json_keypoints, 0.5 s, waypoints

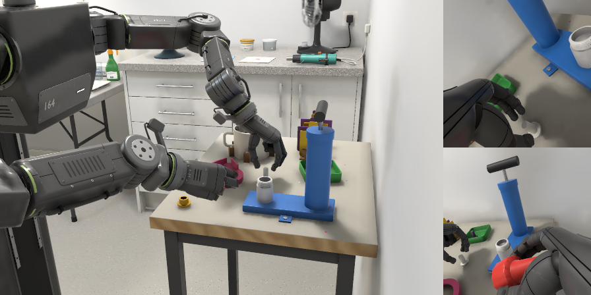R 462 -57 932, 3 81 -58, 100 -4 0, 33, tips 14 13 104, 20 58 105, 6 58 106, -8 36 47, -18 35 43. L 528 137 888, 0 0 -100, -100 4 0, 26, tips 13 -20 104, 20 -59 105, 5 -59 105, -9 -34 55, -18 -33 50. Base. Camera 656 -796 1292, -23 91 -36, 97 23 -3
{"right": {"points": [458.5, -154.1, 1002.4, 436.0, -55.8, 932.3, 488.5, -57.9, 932.1], "thumb": [13.7, 13.2, 104.4], "index": [20.1, 58.5, 105.5], "middle": [5.6, 58.2, 105.7], "ring": [-8.1, 35.7, 47.2], "little": [-18.3, 35.2, 42.8]}, "left": {"points": [527.5, 136.7, 1007.6, 504.5, 138.1, 887.6, 550.6, 136.3, 887.6], "thumb": [12.9, -19.9, 104.3], "index": [19.9, -58.7, 105.0], "middle": [5.4, -58.7, 105.0], "ring": [-8.5, -34.0, 55.4], "little": [-17.8, -33.3, 49.7]}, "base": [0.0, 0.0, 0.000]}

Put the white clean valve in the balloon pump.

{"right": {"points": [458.4, -154.2, 1002.4, 443.5, -56.2, 932.3, 480.9, -57.7, 932.2], "thumb": [15.9, 36.2, 99.3], "index": [18.1, 45.2, 101.7], "middle": [5.5, 49.2, 102.7], "ring": [-8.2, 34.9, 47.9], "little": [-18.0, 35.2, 42.8]}, "left": {"points": [526.9, 136.5, 995.9, 505.4, 137.8, 875.9, 549.1, 136.0, 876.0], "thumb": [12.8, -21.9, 104.3], "index": [19.9, -56.7, 105.0], "middle": [5.4, -56.7, 105.0], "ring": [-8.6, -34.2, 55.4], "little": [-18.4, -33.4, 49.0]}, "base": [-0.1, 0.1, 0.000]}
